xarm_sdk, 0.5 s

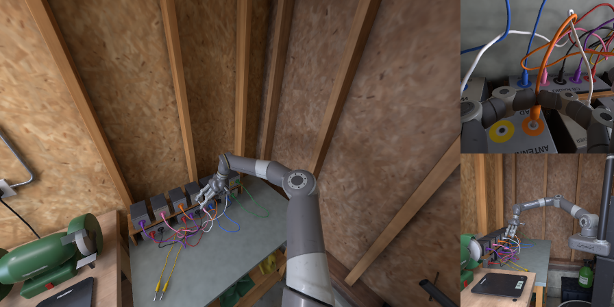R 708 172 148, -1 30 -95, -48 84 27, 1, tips 0 -14 158, 30 99 175, 0 10 161, -30 98 175. Base. Camera 30 147 847, 86 -9 -50, -11 -99 0
arm.set_servo_cartesian([707.9, 172.4, 147.9, 164.5, 7.8, -152.4])
arm.set_gripper_position(4)
arm.move_thumb(0.0, -13.9, 158.4)
arm.move_index(30.3, 98.5, 174.6)
arm.move_middle(0.0, 10.2, 160.7)
arm.move_ring(-30.3, 97.8, 175.1)
base.move(0.0, 0.0, 0.0)

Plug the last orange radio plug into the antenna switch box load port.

arm.set_servo_cartesian([718.3, 178.3, 149.6, 164.5, 9.6, -151.4])
arm.set_gripper_position(0)
arm.move_thumb(0.0, -9.5, 156.0)
arm.move_index(30.3, 98.8, 174.6)
arm.move_middle(0.0, 4.2, 157.6)
arm.move_ring(-30.3, 99.3, 173.8)
base.move(0.1, 0.0, 0.0)
